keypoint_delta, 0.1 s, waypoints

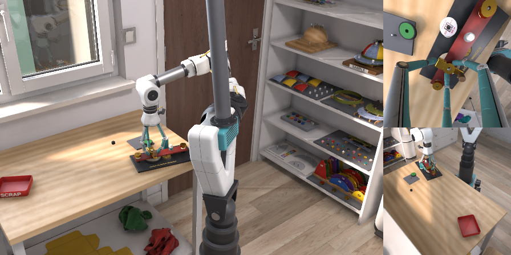R -171 1021 1617, -1 100 0, 40 0 -92, 41, tips 0 -37 200, 20 11 200, -19 10 200. Base. Camera 1854, 0 49 87, 100 -1 0

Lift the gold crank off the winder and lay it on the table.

R499497500508499486494499517t500517497i481490492m519490492 B500499500
